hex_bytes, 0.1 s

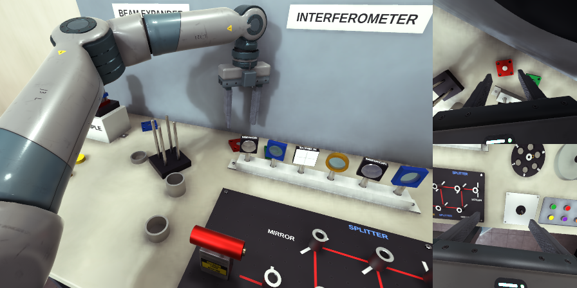R 465 157 52, 0 100 0, 92 0 -39, 128. L 73 305 558, 0 100 0, 97 0 26, 68. Base. Head 23 35. Camera 397, 0 57 82, 100 0 0

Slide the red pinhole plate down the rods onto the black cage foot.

8008008008008008000007FE7FB86E80080080078B800800800800800
